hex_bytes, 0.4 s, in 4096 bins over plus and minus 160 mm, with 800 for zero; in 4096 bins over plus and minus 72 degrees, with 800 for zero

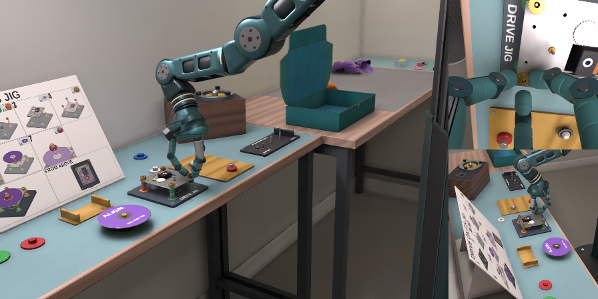R -98 488 1273, 0 100 0, -53 0 85, 14, tips 0 -16 152, 13 8 152, -13 7 151. Base. Camera 543, -1 32 95, 100 3 0

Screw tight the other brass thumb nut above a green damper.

7F88057FF7FE7FF2F8D928008008007F27F8801800800800800800800
